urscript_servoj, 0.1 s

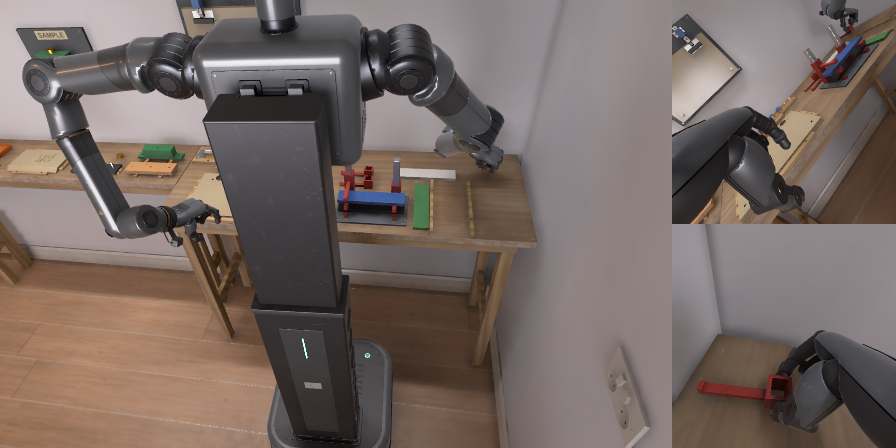R joints 20 42 -49 57 12 -64 154, 539 -512 844, 38 -8 -92, -31 -95 -5, 13, tips 14 25 123, 25 64 125, 6 44 68, -13 40 59. L joints 14 89 -123 110 -99 -69 149, 103 303 943, 30 -7 -95, -86 41 -30, 32, tips 17 -13 123, 26 -79 125, 6 -44 75, -13 -40 67. Torso joints 871. Base. Camera -735 -211 1772, 72 13 -68, 11 -99 -7
servoj([0.3477, 0.7318, -0.8592, 0.9990, 0.2020, -1.1193, 2.6958]) # right
rq_move(222) # right
set_thumb([0.014, 0.025, 0.123]) # right
set_index([0.025, 0.064, 0.125]) # right
set_middle([0.006, 0.044, 0.068]) # right
set_ring([-0.013, 0.040, 0.059]) # right
servoj([0.2395, 1.5587, -2.1442, 1.9119, -1.7223, -1.2122, 2.6044]) # left
rq_move(171) # left
set_thumb([0.017, -0.013, 0.123]) # left
set_index([0.026, -0.079, 0.125]) # left
set_middle([0.006, -0.044, 0.075]) # left
set_ring([-0.013, -0.040, 0.067]) # left
set_torso([0.871])
set_base([0.000, 0.000, 0.0000])

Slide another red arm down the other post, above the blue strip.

servoj([0.2111, 0.8850, -0.8332, 1.2863, 0.1495, -1.1059, 2.6399]) # right
rq_move(253) # right
set_thumb([0.020, 0.047, 0.117]) # right
set_index([0.023, 0.042, 0.116]) # right
set_middle([0.006, 0.044, 0.065]) # right
set_ring([-0.013, 0.041, 0.058]) # right
servoj([0.2381, 1.5580, -2.1445, 1.9114, -1.7227, -1.2145, 2.6033]) # left
set_thumb([0.017, -0.013, 0.124]) # left
set_index([0.027, -0.080, 0.125]) # left
set_ring([-0.013, -0.040, 0.066]) # left
set_base([0.000, 0.000, -0.0001])
